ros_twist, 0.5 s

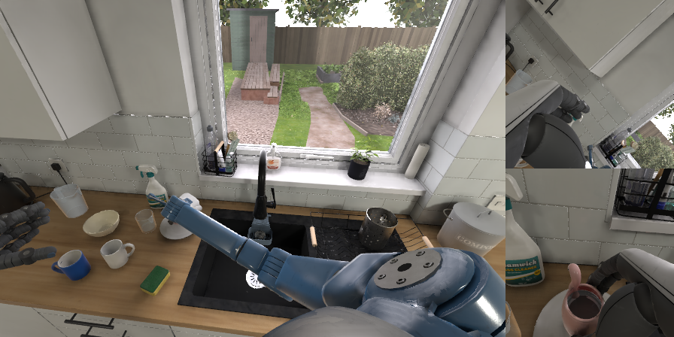R 937 -246 270, 43 22 -88, 47 -88 1, 73, tips 22 19 176, 34 115 178, 9 112 178, -14 60 79, -31 60 72. L 687 112 654, 9 -99 -9, -100 -8 -4, 136, tips 21 15 175, 30 -148 177, 6 -149 178, -18 -150 173, -40 -147 146. Camera 129 -55 1043, 65 -52 -56, -63 -78 0

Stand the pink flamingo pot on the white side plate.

right_twist: {linear: {x: -0.003, y: -0.009, z: -0.054}, angular: {x: 0.01, y: 0.00, z: -0.02}}
right_gripper: {position: 0.058}
right_thumb: {thumb_x: 0.000, thumb_y: 0.000, thumb_z: 0.000}
right_index: {index_x: 0.000, index_y: 0.000, index_z: 0.000}
right_middle: {middle_x: 0.000, middle_y: 0.000, middle_z: 0.000}
right_ring: {ring_x: 0.000, ring_y: 0.000, ring_z: 0.000}
right_little: {little_x: 0.000, little_y: 0.000, little_z: 0.000}
left_twist: {linear: {x: 0.000, y: 0.000, z: 0.000}, angular: {x: 0.00, y: 0.00, z: 0.00}}
left_gripper: {position: 0.136}
left_thumb: {thumb_x: 0.000, thumb_y: 0.000, thumb_z: 0.000}
left_index: {index_x: 0.000, index_y: 0.000, index_z: 0.000}
left_middle: {middle_x: 0.000, middle_y: 0.000, middle_z: 0.000}
left_ring: {ring_x: 0.000, ring_y: 0.000, ring_z: 0.000}
left_little: {little_x: 0.000, little_y: 0.000, little_z: 0.000}
